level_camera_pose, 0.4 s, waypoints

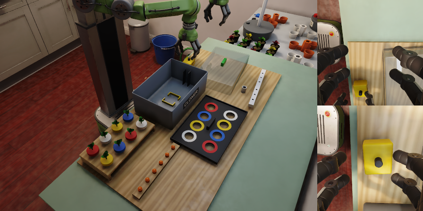R 127 699 1078, 0 100 0, 86 0 -52, 61, tips 18 -39 146, 18 39 147, -18 39 147, -18 -39 147. L 287 586 1221, 0 100 0, 80 0 -60, 59, tips 18 37 147, 18 -37 146, -18 -37 146, -18 37 146. Base. Camera 774, -2 71 71, 100 3 0
R532675520500600500586500448061t500500500i500500500m500500500r500500500 L572647555500600500580500440059t500500500i500500500m500500500r500500500 B500500500

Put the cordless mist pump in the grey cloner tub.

R534680517500600500587500450062
